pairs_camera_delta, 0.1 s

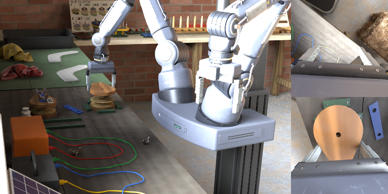R -204 -44 2224, -3 96 29, -95 6 -30, 104. L 203 18 1372, -3 96 29, 76 21 -61, 110. Base. Camera 695, 3 -96 -29

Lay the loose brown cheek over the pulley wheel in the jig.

R: position x=+0 y=+9 z=+2 grip=-10 | L: position x=+0 y=+0 z=+0 rotation rx=+0.1 ry=+0.0 rz=+0.0
